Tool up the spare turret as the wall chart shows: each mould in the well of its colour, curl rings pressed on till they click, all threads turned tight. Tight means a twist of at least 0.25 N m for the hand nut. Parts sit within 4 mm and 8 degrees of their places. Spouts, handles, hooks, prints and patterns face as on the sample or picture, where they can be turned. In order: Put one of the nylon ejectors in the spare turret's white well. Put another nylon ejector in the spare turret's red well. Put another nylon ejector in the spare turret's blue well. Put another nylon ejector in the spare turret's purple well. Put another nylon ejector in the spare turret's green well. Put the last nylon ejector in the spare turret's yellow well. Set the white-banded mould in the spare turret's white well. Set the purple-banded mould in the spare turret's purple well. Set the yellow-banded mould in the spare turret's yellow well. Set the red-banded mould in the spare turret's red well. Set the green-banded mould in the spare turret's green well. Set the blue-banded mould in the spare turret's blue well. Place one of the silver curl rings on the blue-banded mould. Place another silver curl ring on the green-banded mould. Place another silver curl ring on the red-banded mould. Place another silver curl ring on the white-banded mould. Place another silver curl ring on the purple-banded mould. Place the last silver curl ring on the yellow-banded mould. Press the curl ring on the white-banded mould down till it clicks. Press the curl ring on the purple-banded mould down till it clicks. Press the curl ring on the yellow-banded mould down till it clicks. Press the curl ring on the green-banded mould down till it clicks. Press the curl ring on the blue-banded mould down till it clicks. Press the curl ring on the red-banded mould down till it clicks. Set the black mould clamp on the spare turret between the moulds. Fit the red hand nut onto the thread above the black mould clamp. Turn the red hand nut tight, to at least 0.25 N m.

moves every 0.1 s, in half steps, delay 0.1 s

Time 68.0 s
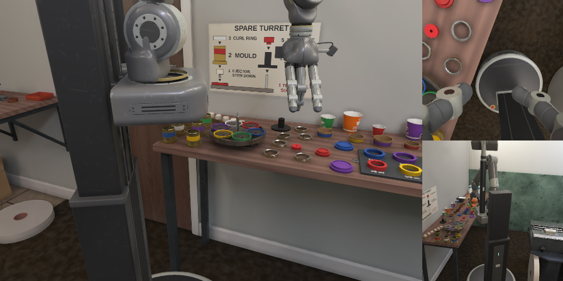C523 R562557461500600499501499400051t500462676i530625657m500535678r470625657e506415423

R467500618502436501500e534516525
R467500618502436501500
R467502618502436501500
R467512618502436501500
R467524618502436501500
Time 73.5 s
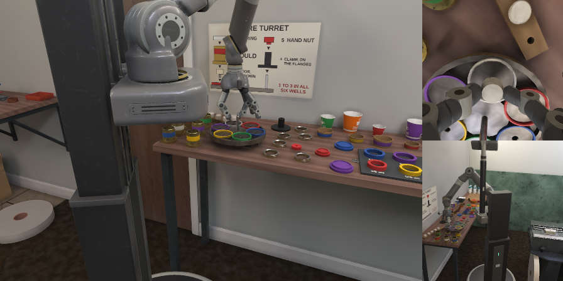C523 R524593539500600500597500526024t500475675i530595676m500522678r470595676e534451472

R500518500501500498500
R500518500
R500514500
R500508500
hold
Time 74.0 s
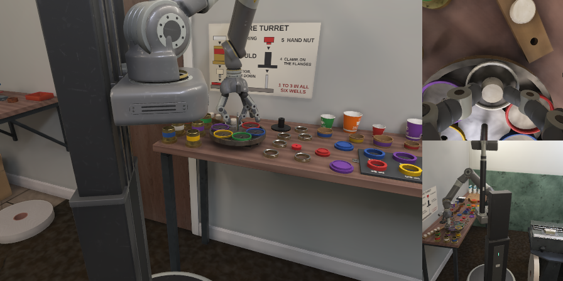C523 R524598539501600500597499526024t500475675i530595676m500522678r470595676e533453475

hold
hold
R500498500t500507498m500489496
R500496500t500499500m500499500
R500496500t500498500m500501500
R500496500t500498500m500502500
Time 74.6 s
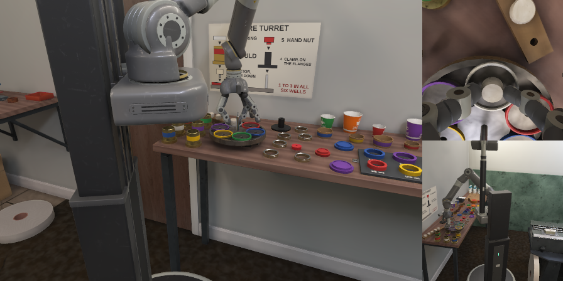C523 R524598539501600500597498526027t500473676i530595676m500523678r470595676e533453475

Rt500497500m500503500
hold
Rt500499500i500504498m500502500r500504498
Ri500509496r500509496
R500498500t500496500i500511495m500504500r500510495
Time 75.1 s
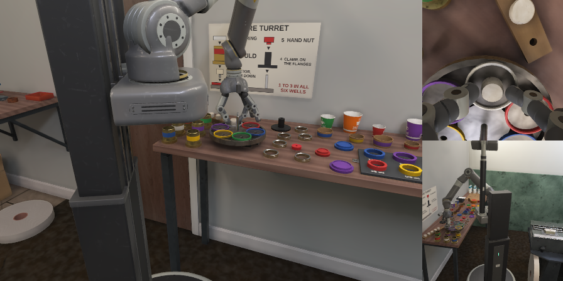C523 R524597539501600500597498526033t500471676i530597675m500527678r470597675e533453475

R500488506t500490500i500515491m500509500r500515491e504500495
R501476522500498500500t500488500i500516489r500516489
R504476554500496500500t500493500i500515489r500516489
R506484585499496502500t500498500i500511492
R508506598499494502500i500507495m500501500r500507495
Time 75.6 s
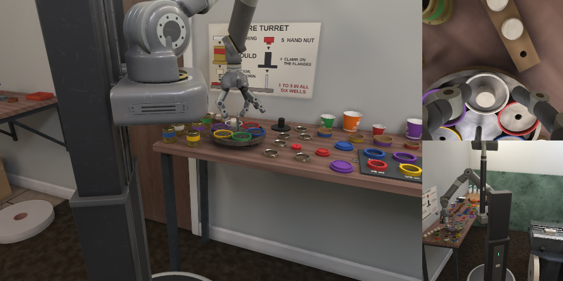C523 R524593547501600500596499527051t500461676i530619661m500535678r470619661e533454475

R507522594499494502500i500503497
R505526563i500501499r500502498
R503524533503498499500i500502498
R502514511i500505496
Ri500504496
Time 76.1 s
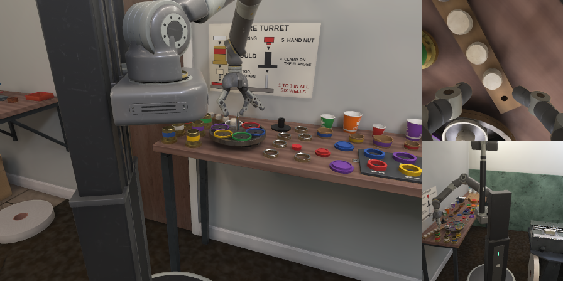C523 R526598565500600500595500531051t500461676i530622659m500536678r470624657e531468487

Ri500502498
R498500499500500500500
hold
R500500500t500504500m500496500
R500508500t500505500m500495500
R500516500m500495500e508516503
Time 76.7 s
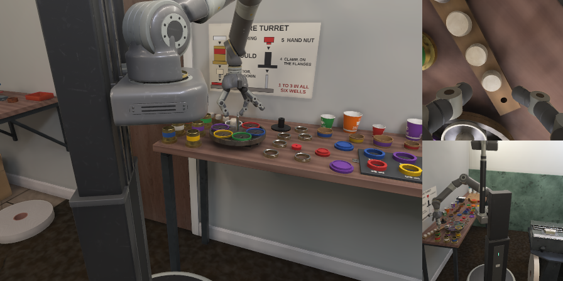C523 R526598565500600500595500531048t500463676i530625657m500534678r470624657e531468487

R500524500t500505500m500495500
R502526501t500505500m500495500
R500524500m500495500
R498516499t500504500m500495500
R500506500t500504500m500495500
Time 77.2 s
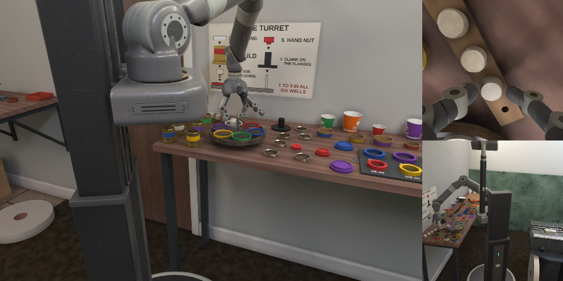C523 R526605565500600500595500531034t500469676i530625657m500526678r470624657e532473489

Rt500504500m500495500
Rt500504500m500495500
Rt500502500m500496499
Rt500507498i500495505m500488496r500495504
R501492498t500512496i500493506m500481492r500493506
R501478496t500514495i500493506m500479491r500492506
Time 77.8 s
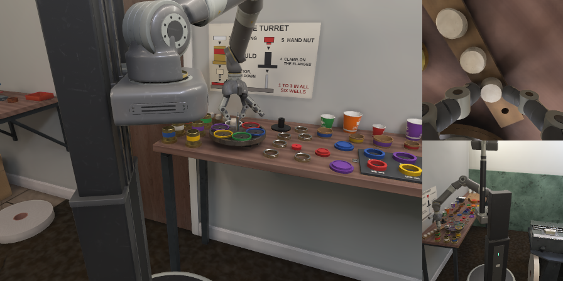C523 R526605566500600500595500531026t500473676i530623659m500521678r470622659e532473489

R509448482t500515495i500492506m500479492r500492506
R519426460500502500500i500492506r500492506
R534428429500504500500i500492506r500492505
R545446403499506502500i500492505r500492505e525430418
R549470392499506502500i500492505r500492505e529446417
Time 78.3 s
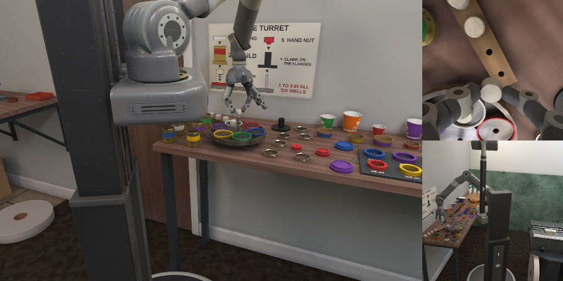C523 R531590554500600501596499529024t500473676i530611668m500521677r470609668e534460480

R548492394497506501500i500493504r500492505e526460427
R537508420497506501500i500493504r500492505e519480452
R523518449r500492504e514496473
R511524474
R505522491i500497501
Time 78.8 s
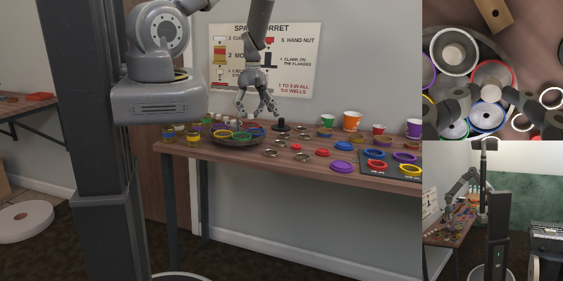C523 R541590533500600500597500525024t500473676i530600674m500521677r470597675e540450463

R500512500
Ri500497501r500498501
R500500500i500497501
hold
hold
R501506498
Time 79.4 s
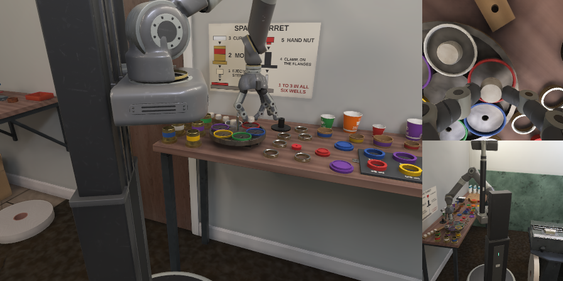C523 R541593532500600500597500525024t500473676i530595676m500521677r470594677e541452464

R503510499499500502500
R502516501
R500520500
R500518500
R500512500
